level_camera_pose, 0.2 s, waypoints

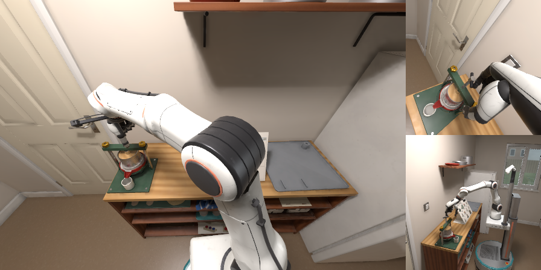R -377 460 503, 0 100 1, -53 0 85, 40, tips 22 25 176, 20 111 178, 9 62 105, -14 57 94, -30 55 84. Base. Camera 774, 0 65 76, 100 0 0
R406615376500600501447500585040t500500500i500500500m500500500r500500500l500500500 B500500500

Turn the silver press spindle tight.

R402615371501600500447500585038t500501500i501495500m500500499l500500499
